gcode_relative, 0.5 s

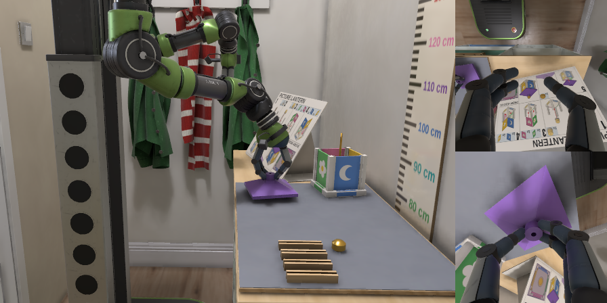R 399 -33 78, 2 13 -99, -94 33 2, 17, tips 0 -15 145, 12 19 146, -12 18 146. L 273 304 280, 1 0 -100, 9 100 0, 41, tips 0 30 145, 12 -28 147, -12 -28 146. Base. Camera 277 -1116 395, 0 97 -23, 100 1 1

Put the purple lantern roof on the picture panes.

T1 G91 G1 X41.2 Y10.2 Z102.9 A0.0 B0.0 C0.0 S1.3
T1 M100 (thumb) 0.0 6.5 -5.3
T1 M100 (index) 0.0 -6.1 -3.0
T1 M100 (middle) 0.0 -6.0 -3.2
T2 G91 G1 X0.0 Y0.0 Z0.0 A0.0 B0.0 C0.0 S40.7
